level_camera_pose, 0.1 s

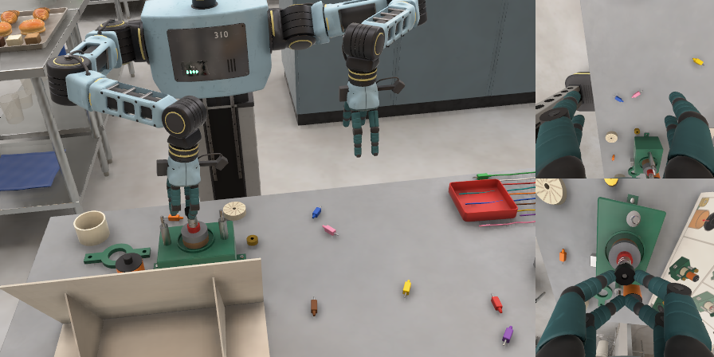R -228 722 939, -16 99 -5, 27 0 -96, 20, tips 18 -17 131, 19 19 131, -19 5 127, -19 -6 127. L 169 648 1085, 0 100 0, 8 0 -100, 112, tips 19 66 131, 19 -66 131, -19 -66 131, -19 66 131. Base. Camera 885, -3 57 82, 100 6 0
R443681485484599495527500404020t500500500i500500500m500500500r500500500 L542662521500600500508500400112t500500500i500500500m500500500r500500500 B500500500

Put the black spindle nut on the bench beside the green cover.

R443680484485599492550500413005t500516494i500477490m500488494r500512494
